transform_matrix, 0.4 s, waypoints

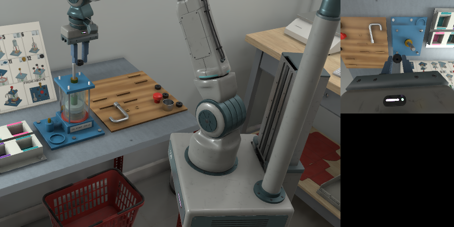R 469 -330 1089, 1 0 -100, 84 55 0, 26. Base. Camera 406 967 1750, -17 -82 -55, -99 13 12
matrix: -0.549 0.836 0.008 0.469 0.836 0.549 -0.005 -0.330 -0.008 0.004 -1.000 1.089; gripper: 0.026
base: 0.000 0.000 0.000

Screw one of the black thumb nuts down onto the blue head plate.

matrix: -0.548 0.837 0.010 0.469 0.837 0.548 -0.005 -0.330 -0.010 0.006 -1.000 1.086; gripper: 0.020
